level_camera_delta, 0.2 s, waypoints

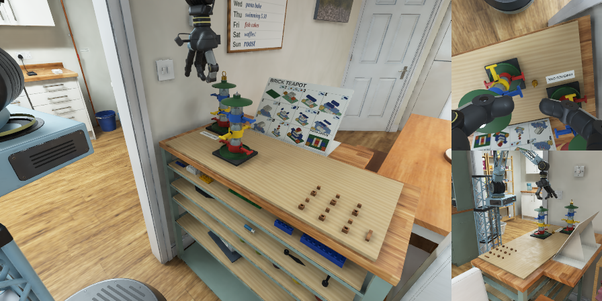R -73 159 845, 4 100 0, -48 2 88, 32, tips 0 -29 158, 30 124 157, 0 27 161, -30 124 157. Camera 471, 0 48 88, 100 -1 0

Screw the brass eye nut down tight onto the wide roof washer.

R485512504497466504501t500500500i500500500m500500500r500500501
